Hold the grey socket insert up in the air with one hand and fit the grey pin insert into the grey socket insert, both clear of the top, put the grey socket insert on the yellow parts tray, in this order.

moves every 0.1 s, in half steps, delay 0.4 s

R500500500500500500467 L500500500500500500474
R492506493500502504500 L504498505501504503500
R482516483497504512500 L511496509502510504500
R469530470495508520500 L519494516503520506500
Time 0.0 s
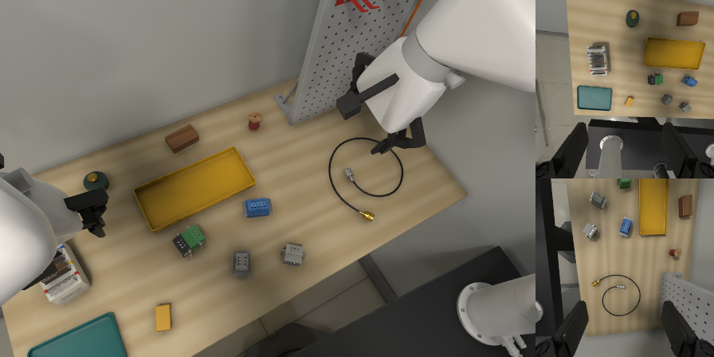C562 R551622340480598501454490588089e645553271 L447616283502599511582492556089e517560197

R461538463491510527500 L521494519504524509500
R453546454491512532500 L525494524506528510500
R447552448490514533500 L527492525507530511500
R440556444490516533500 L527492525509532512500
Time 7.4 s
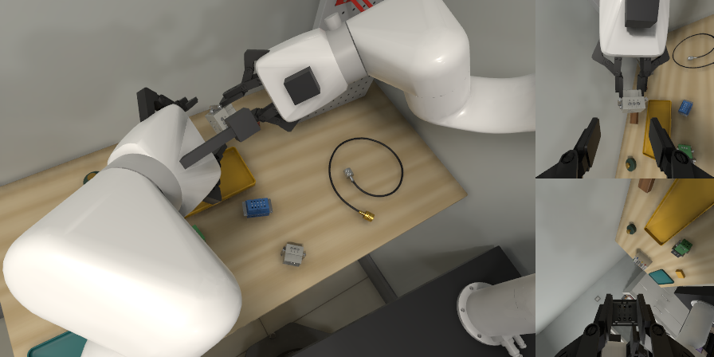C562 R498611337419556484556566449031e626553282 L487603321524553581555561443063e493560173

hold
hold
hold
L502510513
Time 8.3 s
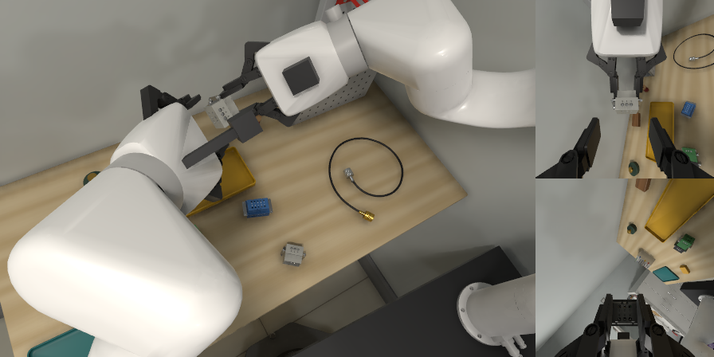C562 R498610338419556485554563444031e626553282 L488603323525552582553563444063e491559174

L503504511
L501506505
hold
hold
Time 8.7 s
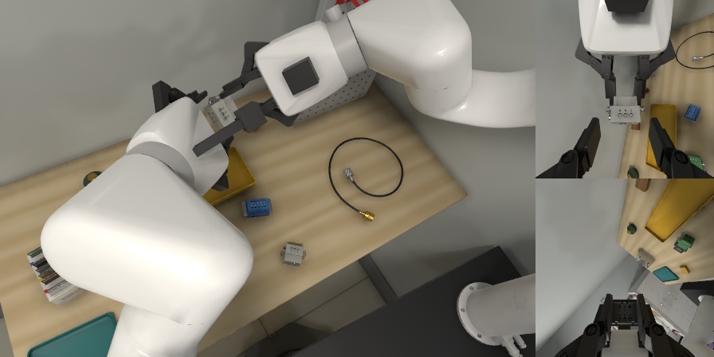C562 R498610338419556485554563444031e626553282 L490607328524553582554563444063e489556182

hold
R499498497500500500517
hold
hold
R501502503
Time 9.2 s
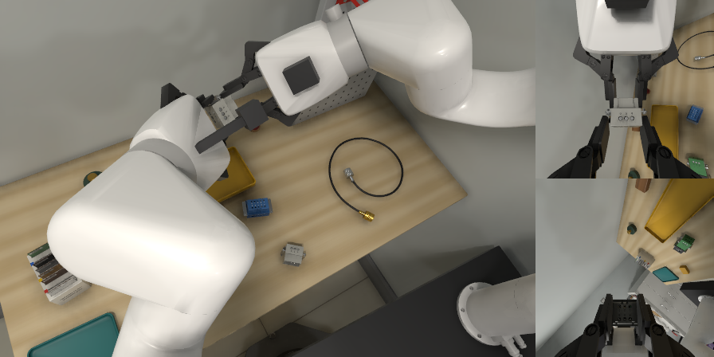C562 R498610338419556485554563444031e626553282 L490608329524552582554563444041e488555184

R512498507
R528492516
R546488520503496502515
R555492516510488503500 L499502502498500499500
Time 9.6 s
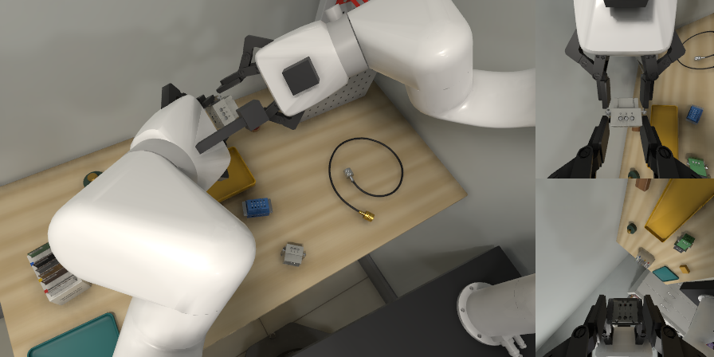C562 R498609337419556484554563444048e626553282 L490608329525552582554563444041e488555184

R549506503518480506500 L497504501
R533516492521476508500 L497504501498500499500
R522526478525472508500 L498504499
R517528475525470508500 L498506499498500499500
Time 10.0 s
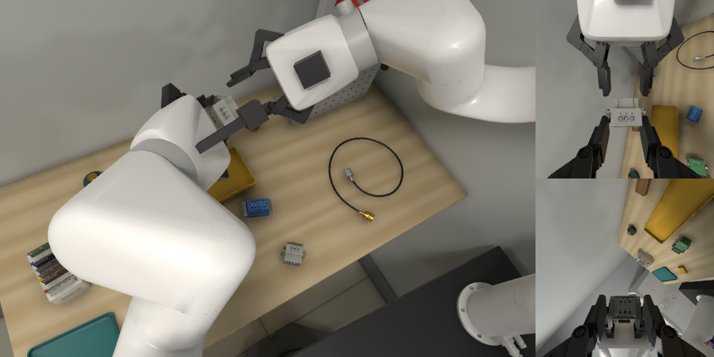C562 R503608340418556485554563445048e629553281 L490608329525552582554563444041e488555184

R516528477525470508500 L498508499497500498500
R516530477524470510500 L497508498
R516530477524470510500 L498508499498502496500
R516526477524470510500 L496508500
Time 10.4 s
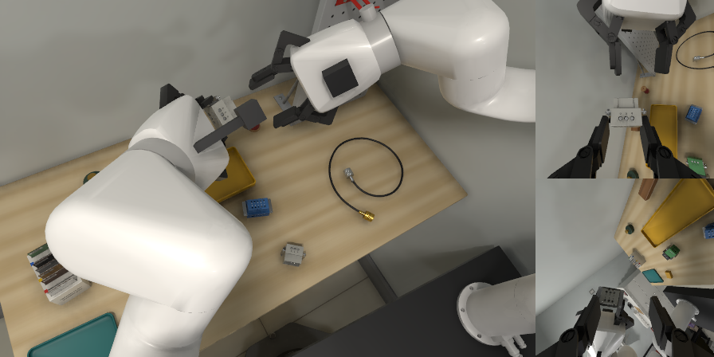C562 R510611339419554479558573463063e633553280 L489609329525553581554562443041e488555184

R514528476523468509500 L496510500497502498500
R516530477523468509500 L498512499497500498500
R514530480523468509500 L496512500495500497500
R515530479521468508500 L496514500
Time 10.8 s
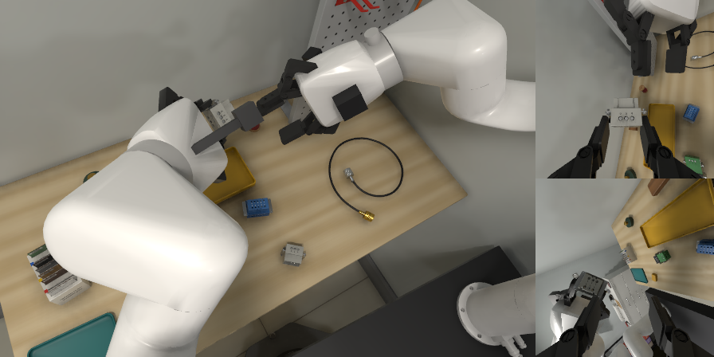C562 R514616334420553472558581489063e634553280 L489610329526554580555560442041e488555185

R514528480520468509500 L493510500498502496500
R514528480520466509500 L497514498496502495500
R514530480520466509500 L494514499496502495500
R514530480517466510500 L494516499495500497500
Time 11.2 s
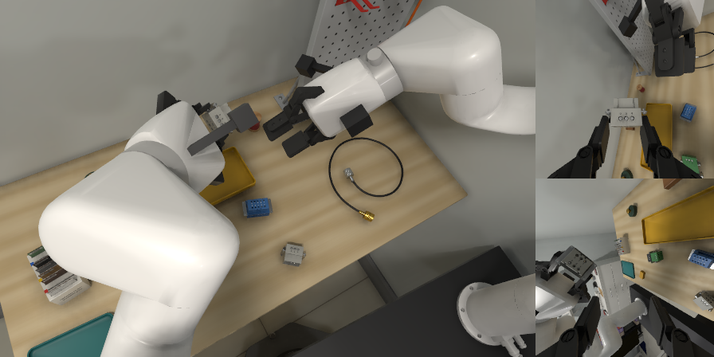C562 R517622330424553464552584515063e633553281 L489613329527556578556557440041e488555186

R513528482517466510500 L494516499493500496500
R513528482517466510500 L496516500494502494500
R513528482517466510500 L493516500496502495500
R514528485516466512500 L494518499496502495500
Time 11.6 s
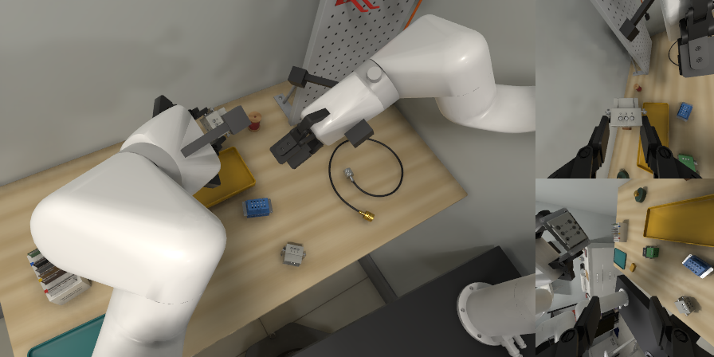C562 R519628325430554454540583538063e630553282 L487615329530557577556554438041e487555187

R512530484516464512500 L494518499493502496500
R511528486516466512500 L492518498493500496500
R511530486516464512500 L493516500494500494500
R509528485516464512500 L496516500496502495500
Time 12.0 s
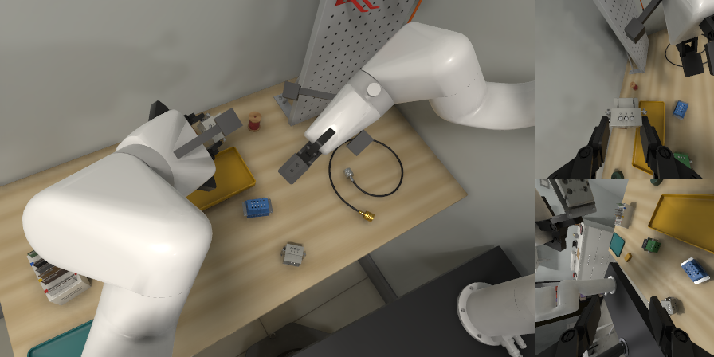C562 R522634322437555446523580555063e626554285 L486619328532559574558550436041e487554189

R509530485513466513500 L494516499496502495500
R511530486513466513500 L494516499495502497500
R512528488513466513500 L494514499495500497500
R509526489514466515500 L496514500495502497500
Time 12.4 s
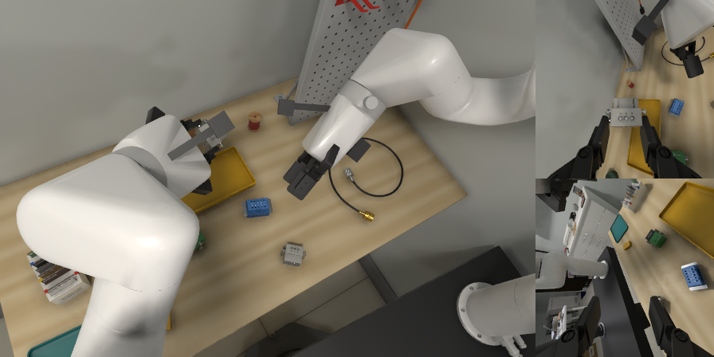C562 R525639319446557438501574567063e621555287 L485622328534561572559546433041e487554191

R510530487512464514500e471510506 L495514497496502495500
R508528491514466515500e469510505 L494514499496502495500
R509530489514466515500 L494514499496500495500
R508528491513466517500 L496512500495500497500
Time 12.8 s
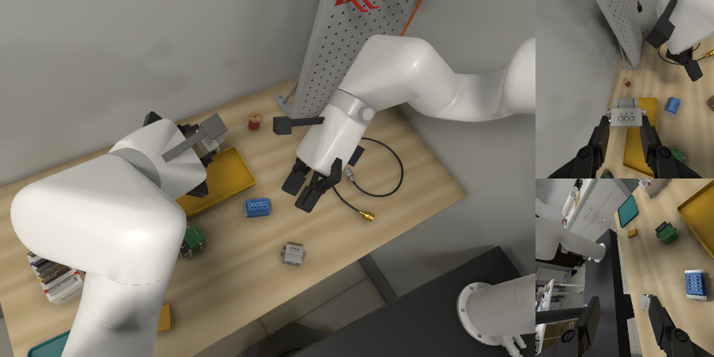C562 R527645316457559432477566572063e616556290 L484626328537562569559542431041e486553193

R507528492511466516500 L496514500495500497500
R508528491510466518500 L496512500497502498500
R507528492512466519500 L496510500498502496500
R506528494512468519500 L496510500498502496500
